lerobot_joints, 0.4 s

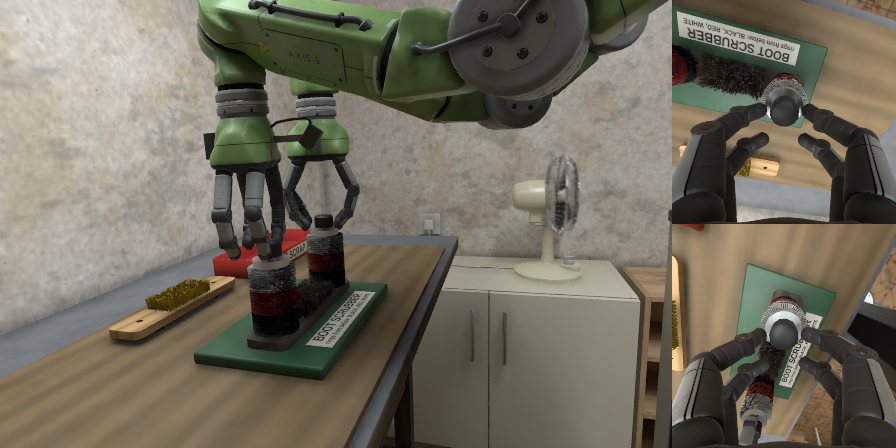R joints -26 -23 64 72 120 148 -52, 413 -37 149, 0 0 -100, -95 -31 0, 35, tips 18 -25 146, 18 26 146, -18 24 146, -18 -25 146. L joints -11 -31 78 62 127 139 60, 435 129 149, 0 0 -100, -20 98 0, 35, tips 19 26 146, 18 -26 147, -18 -25 146, -18 24 146. Torso joints 847. Base. Camera 151 604 267, 34 -92 -18, -94 -34 -6
{"right_j1.pos": -25.9, "right_j2.pos": -23.2, "right_j3.pos": 64.0, "right_j4.pos": 72.0, "right_j5.pos": 120.0, "right_j6.pos": 147.7, "right_j7.pos": -52.2, "right_grip.pos": 28, "right_thumb_x.pos": 18.4, "right_thumb_y.pos": -25.4, "right_thumb_z.pos": 146.3, "right_index_x.pos": 18.4, "right_index_y.pos": 25.9, "right_index_z.pos": 146.3, "right_middle_x.pos": -18.4, "right_middle_y.pos": 24.5, "right_middle_z.pos": 146.2, "right_ring_x.pos": -18.4, "right_ring_y.pos": -24.6, "right_ring_z.pos": 146.1, "left_j1.pos": -10.9, "left_j2.pos": -31.4, "left_j3.pos": 77.6, "left_j4.pos": 62.1, "left_j5.pos": 127.0, "left_j6.pos": 138.8, "left_j7.pos": 59.7, "left_grip.pos": 28, "left_thumb_x.pos": 18.6, "left_thumb_y.pos": 25.6, "left_thumb_z.pos": 146.4, "left_index_x.pos": 18.4, "left_index_y.pos": -25.9, "left_index_z.pos": 146.6, "left_middle_x.pos": -18.4, "left_middle_y.pos": -24.6, "left_middle_z.pos": 146.2, "left_ring_x.pos": -18.4, "left_ring_y.pos": 24.5, "left_ring_z.pos": 146.1, "t1.pos": 847.1, "forward.pos": 0.0, "left.pos": 0.0, "turn_left.pos": 0.0}

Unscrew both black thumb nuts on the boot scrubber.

{"right_j1.pos": -24.4, "right_j2.pos": -16.9, "right_j3.pos": 57.2, "right_j4.pos": 74.2, "right_j5.pos": 116.4, "right_j6.pos": 152.2, "right_j7.pos": -2.7, "right_grip.pos": 28, "right_thumb_x.pos": 18.4, "right_thumb_y.pos": -24.7, "right_thumb_z.pos": 146.4, "right_index_x.pos": 18.4, "right_index_y.pos": 25.8, "right_index_z.pos": 146.3, "right_middle_x.pos": -18.4, "right_middle_y.pos": 24.8, "right_middle_z.pos": 146.0, "right_ring_x.pos": -18.4, "right_ring_y.pos": -24.9, "right_ring_z.pos": 145.9, "left_j1.pos": -13.5, "left_j2.pos": -35.1, "left_j3.pos": 85.3, "left_j4.pos": 55.0, "left_j5.pos": 130.7, "left_j6.pos": 133.5, "left_j7.pos": 11.3, "left_grip.pos": 28, "left_thumb_x.pos": 18.8, "left_thumb_y.pos": 25.1, "left_thumb_z.pos": 146.4, "left_index_x.pos": 18.4, "left_index_y.pos": -25.7, "left_index_z.pos": 146.6, "left_middle_x.pos": -18.4, "left_middle_y.pos": -25.1, "left_middle_z.pos": 146.3, "left_ring_x.pos": -18.4, "left_ring_y.pos": 24.3, "left_ring_z.pos": 146.1, "t1.pos": 846.7, "forward.pos": 0.1, "left.pos": 0.0, "turn_left.pos": 0.0}
